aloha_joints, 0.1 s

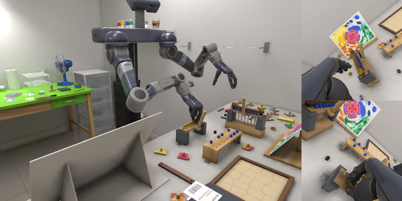R joints 12 51 -89 101 14 -93 81, 427 35 93, 0 0 -100, 100 1 0, 2, tips 15 38 124, 23 53 125, 6 58 125, -10 43 56, -22 42 51. L joints 67 63 -65 118 51 -92 33, 462 271 249, 0 0 -100, -100 0 0, 96, tips 15 12 123, 21 -106 124, 4 -106 125, -13 -107 122, -28 -104 102. Torso joints 616. Base. Camera 958 -848 509, -67 68 -29, 71 70 -1
[1.171, 1.093, -1.142, 2.051, 0.893, -1.609, 0.568, 1.00, 0.015, 0.012, 0.123, 0.021, -0.106, 0.124, 0.004, -0.106, 0.125, -0.013, -0.107, 0.122, -0.028, -0.104, 0.102, 0.206, 0.891, -1.546, 1.759, 0.253, -1.630, 1.419, 0.02, 0.015, 0.038, 0.124, 0.023, 0.053, 0.125, 0.006, 0.058, 0.125, -0.010, 0.043, 0.056, -0.022, 0.042, 0.051, 0.616, 0.000, 0.000, 0.000]

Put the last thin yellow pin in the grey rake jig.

[1.171, 1.093, -1.142, 2.052, 0.893, -1.609, 0.569, 1.00, 0.015, 0.012, 0.123, 0.021, -0.106, 0.124, 0.004, -0.106, 0.125, -0.013, -0.107, 0.122, -0.028, -0.104, 0.102, 0.207, 0.891, -1.546, 1.761, 0.255, -1.632, 1.418, 0.00, 0.014, 0.046, 0.121, 0.022, 0.050, 0.124, 0.006, 0.051, 0.121, -0.010, 0.043, 0.056, -0.021, 0.041, 0.051, 0.616, 0.000, 0.000, 0.000]
